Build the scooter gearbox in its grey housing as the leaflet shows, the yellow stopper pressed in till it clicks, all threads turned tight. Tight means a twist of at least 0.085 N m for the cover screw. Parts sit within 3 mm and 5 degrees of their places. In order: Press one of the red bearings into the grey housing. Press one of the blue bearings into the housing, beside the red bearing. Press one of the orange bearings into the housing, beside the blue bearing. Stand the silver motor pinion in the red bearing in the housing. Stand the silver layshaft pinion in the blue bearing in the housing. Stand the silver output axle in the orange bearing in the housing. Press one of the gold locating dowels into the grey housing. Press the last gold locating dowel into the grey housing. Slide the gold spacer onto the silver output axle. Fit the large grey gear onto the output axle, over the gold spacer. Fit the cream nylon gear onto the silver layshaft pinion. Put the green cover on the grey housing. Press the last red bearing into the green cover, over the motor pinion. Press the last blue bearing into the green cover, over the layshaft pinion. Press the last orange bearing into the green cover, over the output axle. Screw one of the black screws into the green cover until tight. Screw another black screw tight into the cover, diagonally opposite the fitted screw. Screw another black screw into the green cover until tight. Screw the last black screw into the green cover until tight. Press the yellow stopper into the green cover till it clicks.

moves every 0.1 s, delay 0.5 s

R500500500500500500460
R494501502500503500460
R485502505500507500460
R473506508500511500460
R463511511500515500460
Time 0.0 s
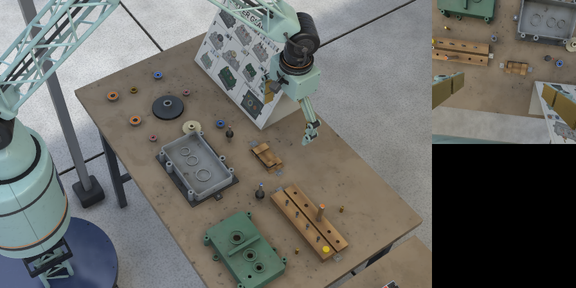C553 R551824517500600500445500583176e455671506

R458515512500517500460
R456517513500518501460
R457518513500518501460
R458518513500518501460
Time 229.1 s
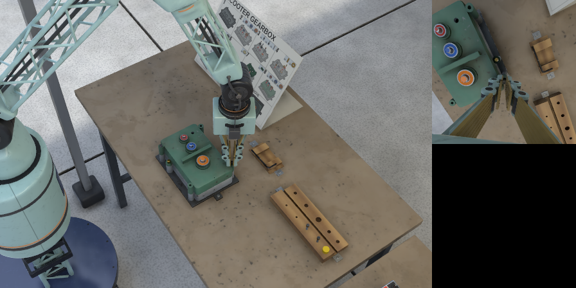C553 R511858508499600499600501495007e455670504

R499501500500542501500
R499502500501538500500
R499502500500523500500
hold
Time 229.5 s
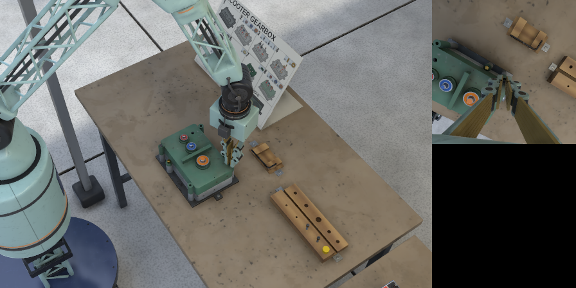C553 R511858508499600500583500444007e455670503

R499501500500501501500
hold
hold
R499502500499500501510
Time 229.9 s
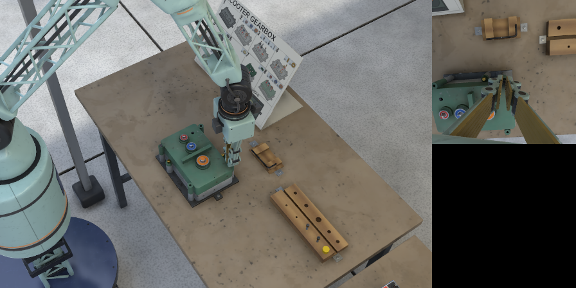C553 R511858508500600501537501407007e455670503

hold
hold
hold
R500499500500496500500
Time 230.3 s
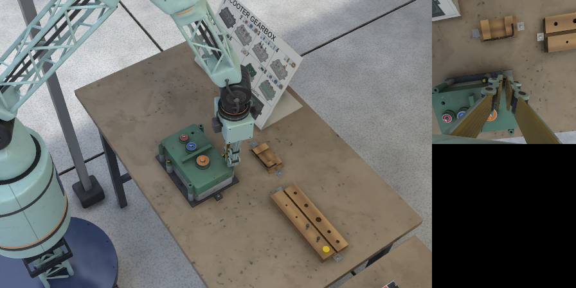C553 R511858508500600501530501405007e455670502

R501500500500481500500
R500500500500466500500
R500500500500459500500
R500500500501459500500
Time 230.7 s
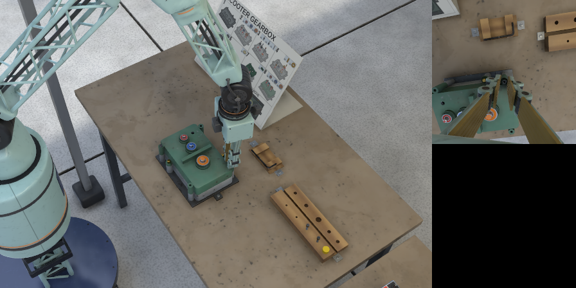C553 R510859508499600500530500405018e455671503

R500500500501459500500
R500500500500458500500
R500500500500458500500
R500500500500459500500
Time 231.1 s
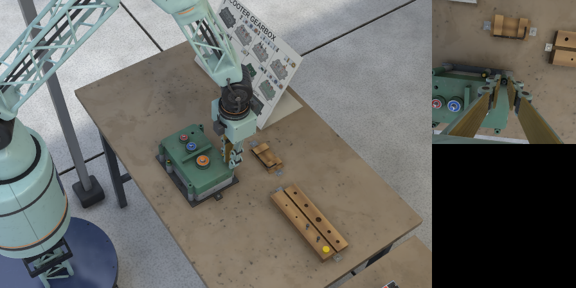C553 R510859508499600500554500416018e455671503

R500500500500459500500
R500500500500459500500
R500500500500459500500
R500500500500458500500
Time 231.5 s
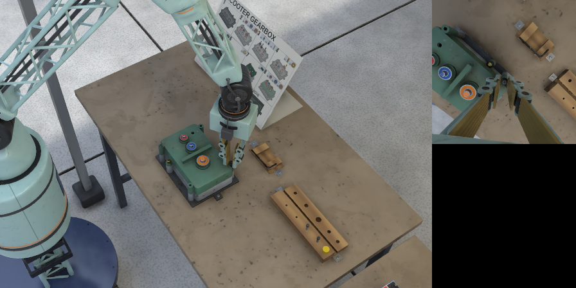C553 R510859508499600500593501463018e455671503

R500500500500459500500
R500500500500459500500
R500500500500459500500
R500500500500459500500
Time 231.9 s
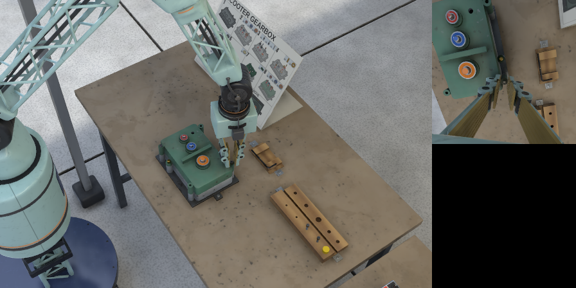C553 R510859508499600500597501524018e455671503

R500500500500458500500
R500500500500458500500
R500500500500459500500
R500500500500460500500
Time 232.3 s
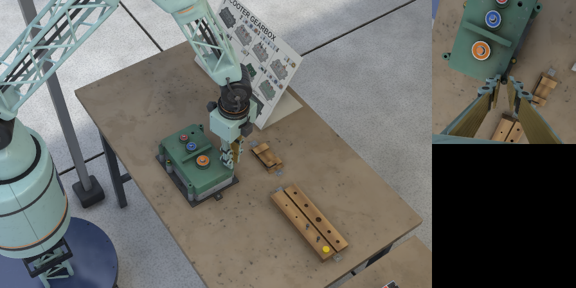C553 R510859508500600499559501581018e455671503

R500500500500461500500
R500500500500460500500
R500500500500460500500
R500500500500460500500
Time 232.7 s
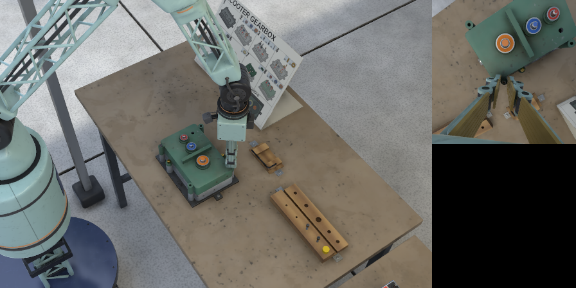C553 R510859508500600499501501600018e455670503

R500500500500461500500
R500500500500461500500
R500500500500460500500
R500500500500460500500
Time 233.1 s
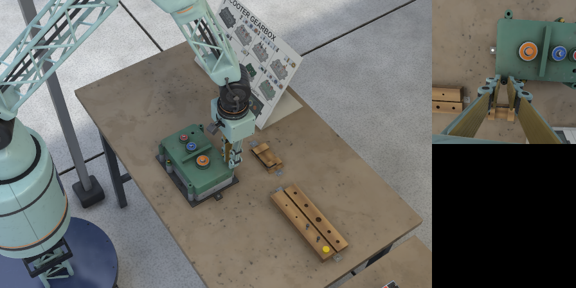C553 R510859508501600500445501583018e455670503

R500500500500460500500
R500500500500460500500
R500500500500461500500
R500500500500461500500
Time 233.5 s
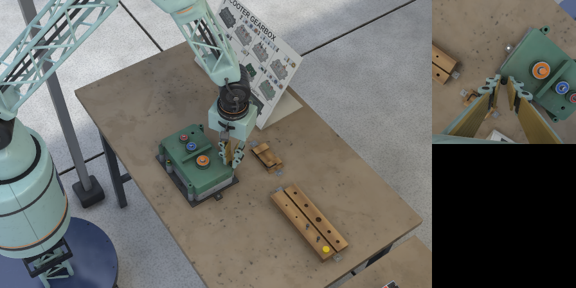C553 R510859508501600500408501538018e455670503

R500500500500460500500
R500500500500460500500
R500500500500472500500
R500500500500488500500
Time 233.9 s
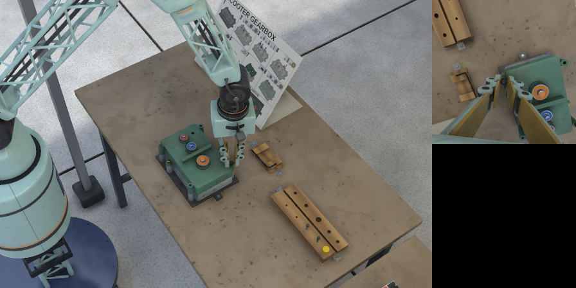C553 R510859509501600500401501486018e455670503

hold
R500500500500501500482
hold
hold
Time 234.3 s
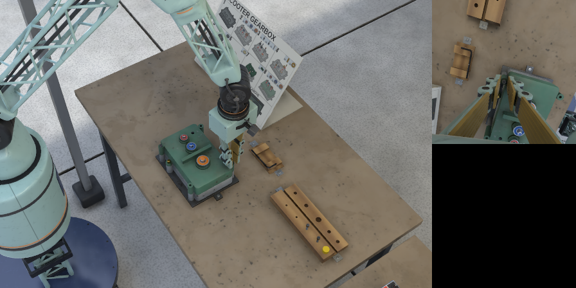C553 R510859509500600501429501429018e455670503

hold
hold
R500501500500512500500
R500501500500528500500
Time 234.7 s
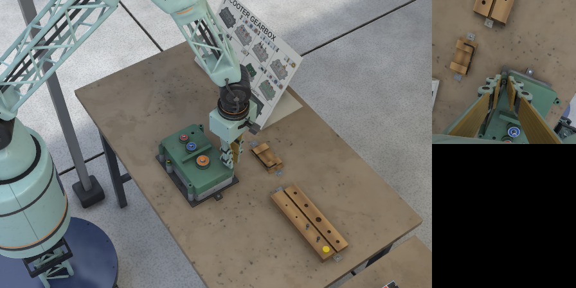C553 R510859509500600501433501426013e455670503

R500501500500537500500
R500501500500540500500
R500501499500540500500
R500501499500540500500
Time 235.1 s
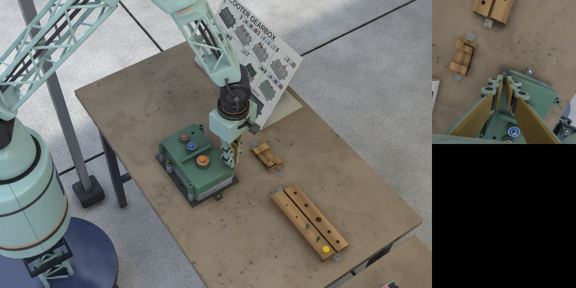C553 R510859509500600501432501426008e455670503

R500501499500540500500
R500501500500540500500
R499501499500540500500
R499501499500540500500
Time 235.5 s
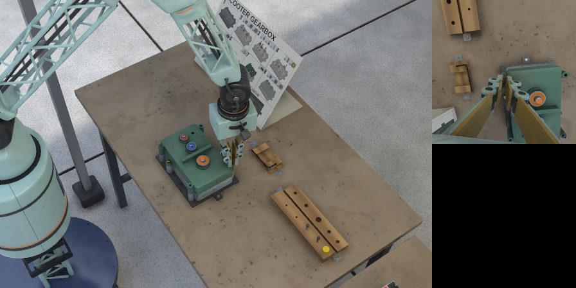C553 R511859509501600500403501474007e455670503

R499501499500540500500
R499501499500540501500
R499501499500540501500
R499501499500540500500
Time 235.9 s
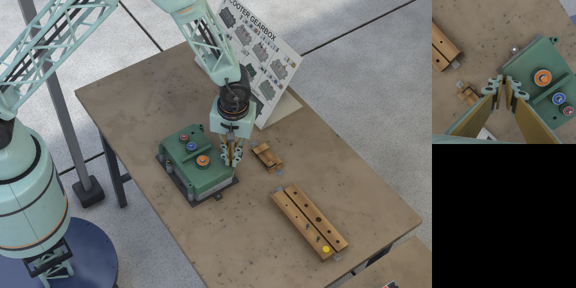C553 R511859509501600500405501532007e455670503

R499501500499540500500
R499501500500540500500
R499501500501540501500
R499501500501541500500
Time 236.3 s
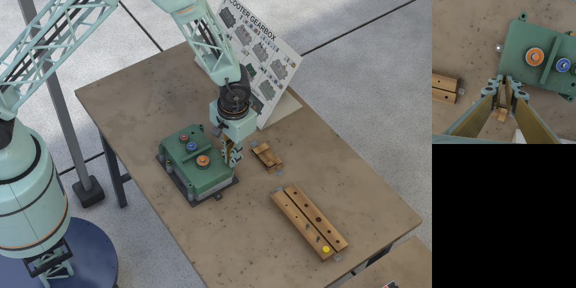C553 R511859509501600500434501575007e455670503

R499501500499542500500
R499501500499542500500
R499501500501541501500
R499501500502541501500
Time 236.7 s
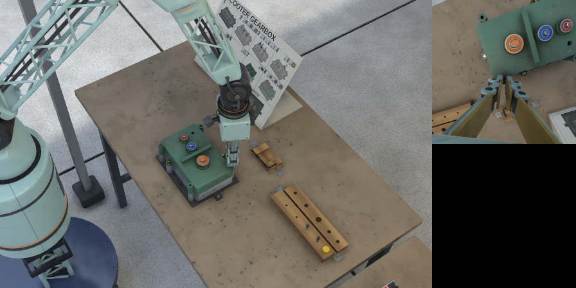C553 R511859508501600499488501599007e455670504

R499501500500542500500
R499501500498542499500
R499501501500541500500
R499502501502541501500
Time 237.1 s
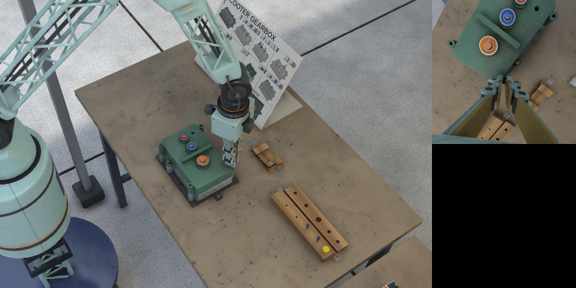C553 R511859508501600498554501584007e455670504

R499502501501541501500
R499502500499542500500
R499502500499541500500
R499502501501541500500
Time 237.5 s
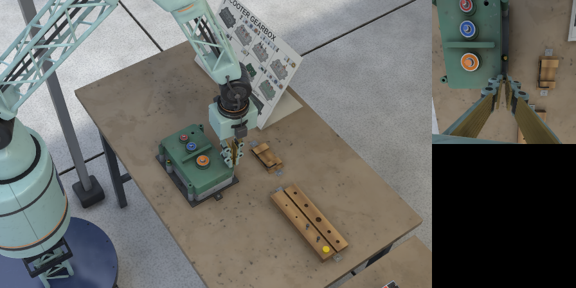C553 R511859508501600498590500544007e455670504

R499502501501542500500
R500502501499542500500
R500502501500541500500
R500502501501541500500
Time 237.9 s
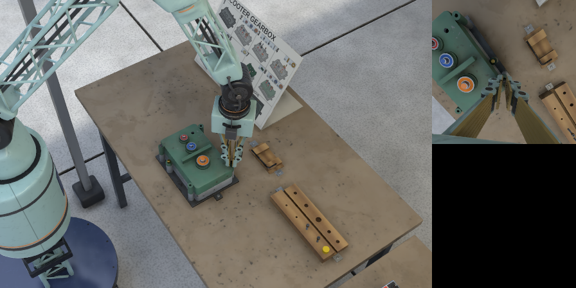C553 R511859508500600498597500476007e455671504

R500502500501535500500
R500502500500520500500
hold
hold
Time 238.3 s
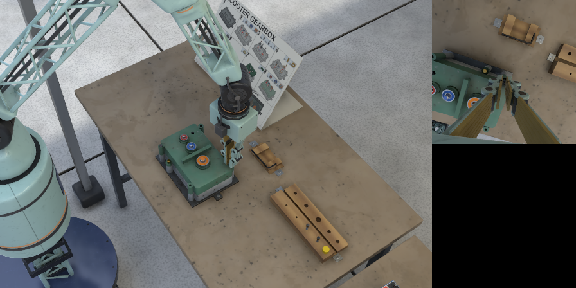C553 R511859508500600499565500424007e455670503

R500502501500499500510
hold
hold
R500502500
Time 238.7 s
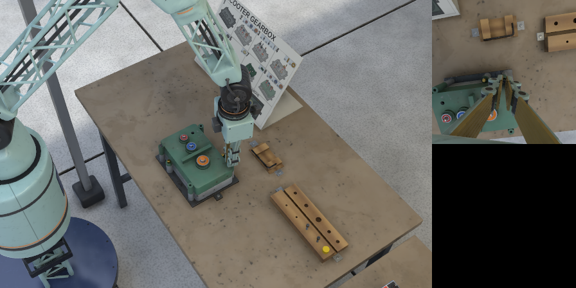C553 R510859508500600500530500405007e455670503

R500501500500499500500
R500501500500486500500
R500501500500469500500
R500501500500460500500
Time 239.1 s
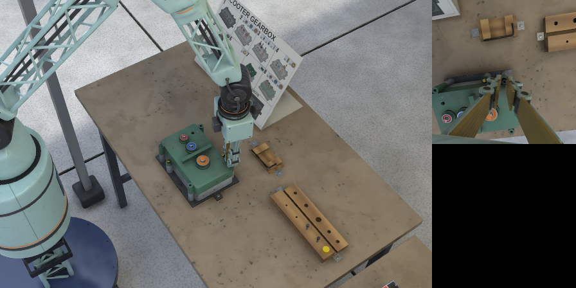C553 R510859509500600500530500405018e455670503

R500501500501458500500
R500501500501458501500
R501501500500459500500
R501501500500459500500
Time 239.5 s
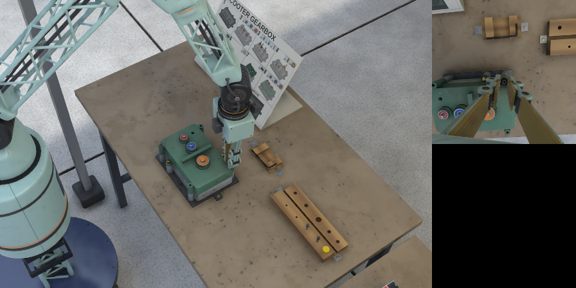C553 R510859508500600500543500410018e455671503

R500501500500459500500
R500501500500458500500
R500501500500458500500
R500501500500459500500
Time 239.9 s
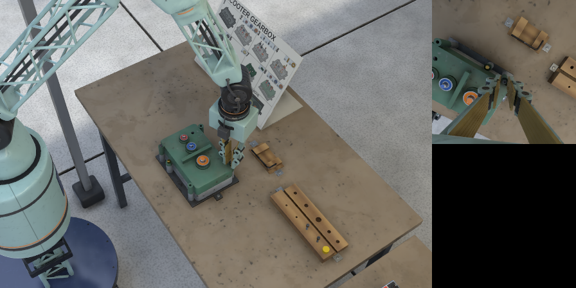C553 R510859508499600500588501452018e455671503

R500501499500459500500
R500501500500458500500
R501501500500458500500
R501501500500459500500
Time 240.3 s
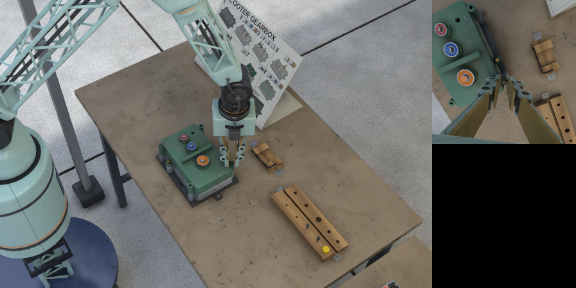C553 R510859509499600500600501504018e455671503

R500501499500459500500
R500501500500459500500
R500501500500458500500
R501501500500459500500
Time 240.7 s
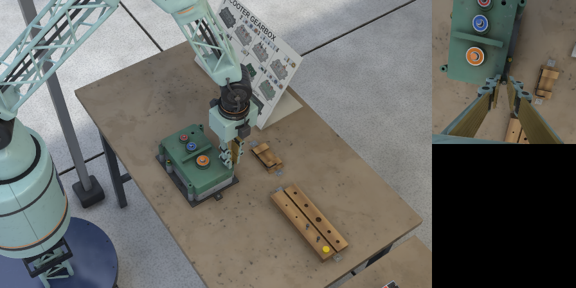C553 R510859509500600500574501567018e455671503

R500501500500460500500
R500501500500460500500
R499501500500460500500
R500501500501460500500
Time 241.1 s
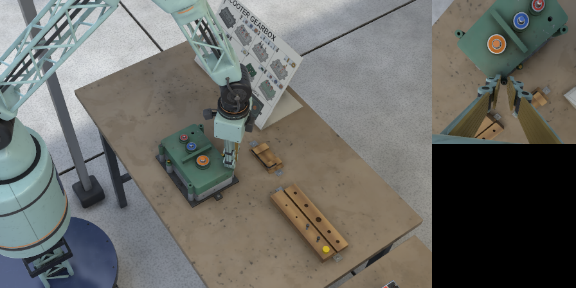C553 R510859508500600499522501598018e455671503

R500501500500460500500
R500501499500460499500
R500501500500460499500
R500501499500460500500
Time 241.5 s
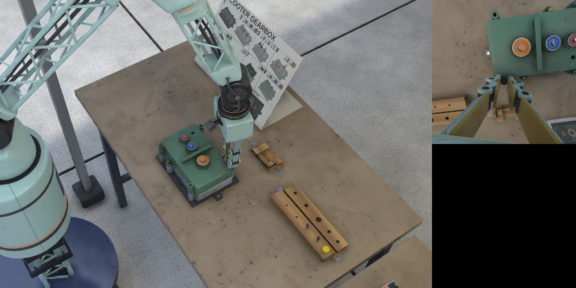C553 R511859509500600499462501592018e455671504

R500501500500461500500
R500501500500461500500
R500501500500460500500
R500501500500460500500
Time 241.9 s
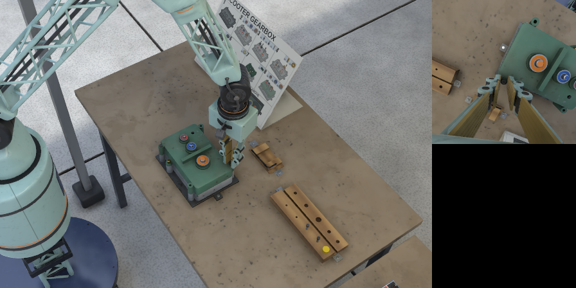C553 R510859509501600500417501555018e455670503

R500501499500460500500
R500501499501460500500
R501501500501460500500
R501501500500467500500
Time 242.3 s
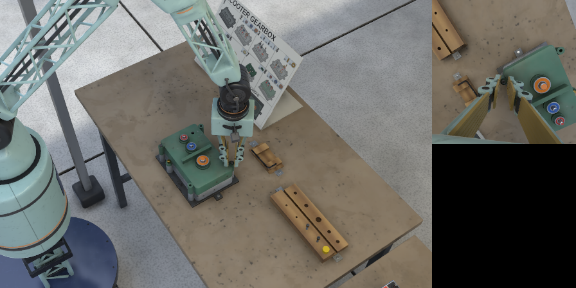C553 R510859509500600500400500499018e455670503

R501501500500483500500
R500501500500496500482
hold
hold
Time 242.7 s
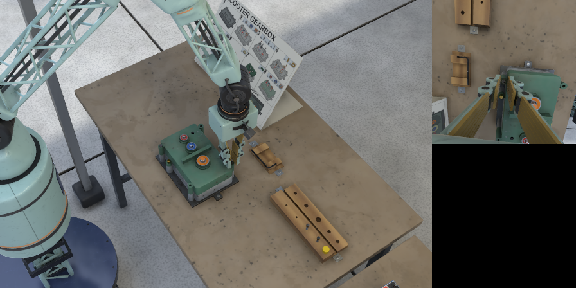C553 R510859508500600501418500443018e455670503

hold
hold
hold
R500500500500508500500
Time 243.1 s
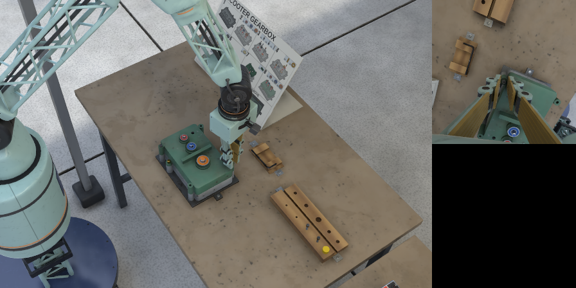C553 R510859508500600500433500426014e455671503

R500500500500523500500
R500500500500536500500
R500500500500540500500
R500500500500540500500
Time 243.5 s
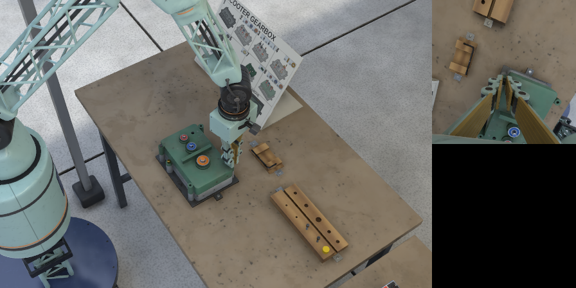C553 R511859508500600501433500426008e455671503

R500500500500540500500
R500501500500541500500
R500501500500541500500
R499501500500541500500
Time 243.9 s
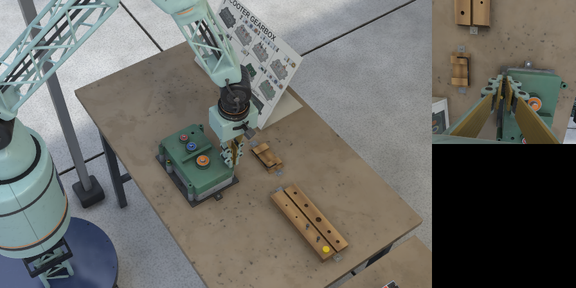C553 R511859509500600501410500457008e455671503

R499501500500540500500
R499501500500540500500
R499501500500541500500
R499501500500541500500
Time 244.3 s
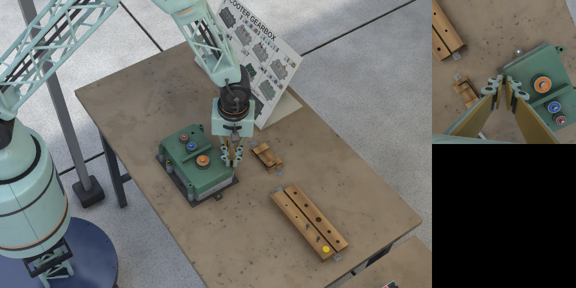C553 R511859509500600500401500516008e455671503

R499501500500540500500
R499501500500540501500
R499501500500541501500
R499501500500541500500
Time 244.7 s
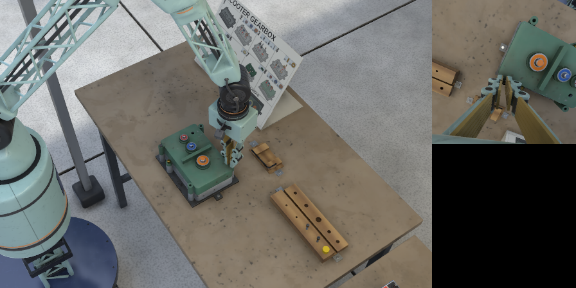C553 R511859509501600500428501569008e455670503

R499501500500540500500
R499501500500540500500
R499501500500540500500
R499501500500541500500
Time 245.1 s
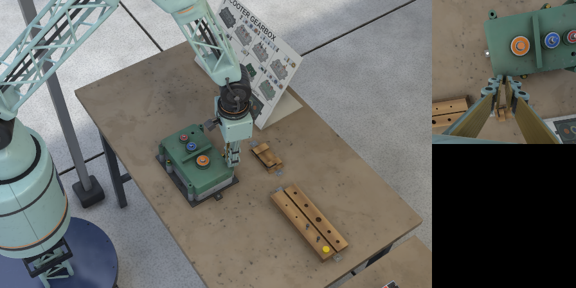C553 R511859508500600499480501598008e455671504

R499501500500541500500
R499501500501540500500
R499501500500541500500
R499501500500541501500
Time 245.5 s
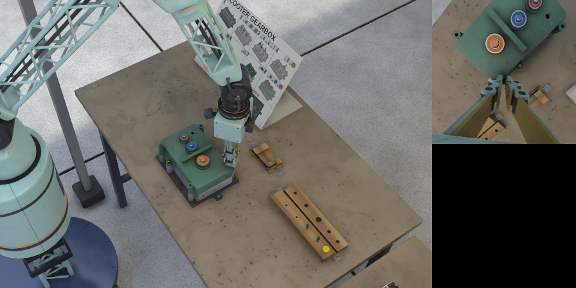C553 R511859508500600499533501595008e455671504

R499501501500542501500
R499501501501543500500
R499501500500543499500
R499501500500540500500
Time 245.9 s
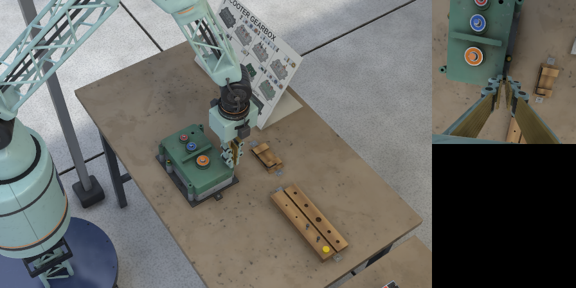C553 R511859508500600500585500553008e455671503

R499501500500525501500
R499501500500509501500
hold
R499501500500500500500
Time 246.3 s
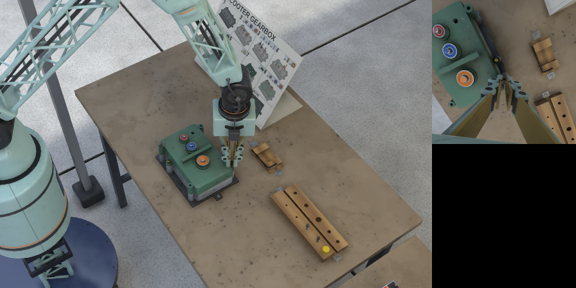C553 R511859508500600500600500493008e455671503

R499501500500500500510
R499501500500500500509
hold
hold
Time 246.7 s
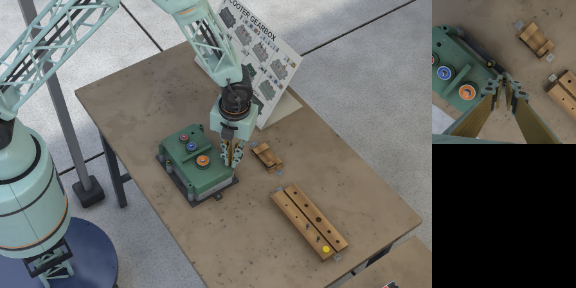C553 R511859508499600500593501464008e455671503

hold
hold
R500500500500496500500
R500500500500482500500
R500500500500467500500
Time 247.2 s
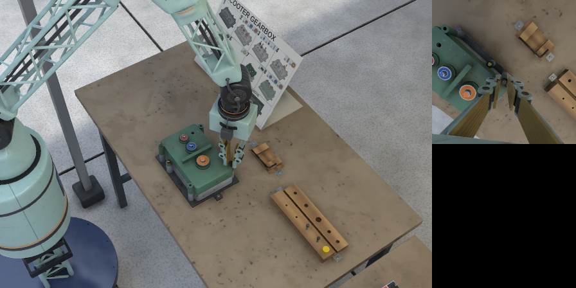C553 R510859508500600500593500463017e455671503

R500500500500460500500
R500500500500458500500
R500500500500458500500
R500500500500458500500
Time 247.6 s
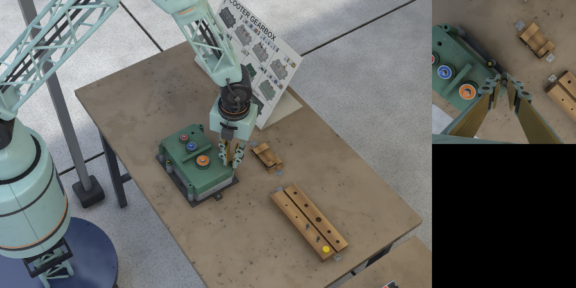C553 R510859508500600500595500468018e455671503

R500500500500459500500
R500500500500459500500
R500500500500459500500
R500500500500459500500
